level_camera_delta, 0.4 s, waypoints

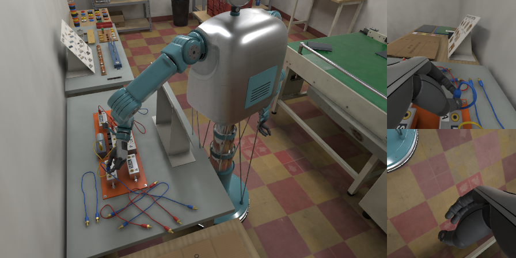R 522 1191 1289, 60 70 -39, -37 67 64, 25, tips 15 27 124, 21 67 125, 4 67 126. L -353 889 724, -57 67 -48, -62 3 78, 2, tips 14 -34 124, 16 -59 125, 6 -45 63. Base. Camera 1795, 1 67 75, 100 -2 0

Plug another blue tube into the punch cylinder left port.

R500500500500500500501t500500500i500500500m500500499 L500500500500500500498t501493498i501506498m500500500 B500500500
